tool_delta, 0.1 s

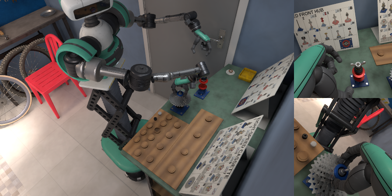R 105 850 788, -1 100 0, -90 -1 43, 35, tips 15 22 125, 24 71 125, 6 73 125, -10 40 66, -21 39 59. L 243 724 977, -19 90 -38, -89 1 46, 40, tips 15 -9 117, 15 -85 118, 6 -43 75, -9 -40 66, -21 -39 60. Base. Camera 995, -8 74 67, 99 10 0

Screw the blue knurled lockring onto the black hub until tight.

R500501500500500531483t501511497i499496499m500495498r500500497l500500498 L500500500500500500499t500499500i500500500m500500500r500500499l500500500
